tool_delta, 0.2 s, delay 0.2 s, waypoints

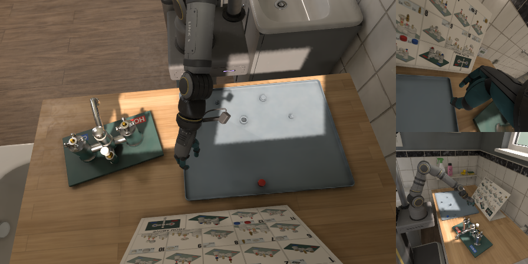R -39 659 215, 17 98 -14, -58 -1 -82, 18, tips 13 18 104, 12 61 105, 5 36 62. Base. Camera 1600, -3 91 41, 100 3 0

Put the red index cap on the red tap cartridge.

R631430566499511509500t500500500i501499500m500500500 B500500500
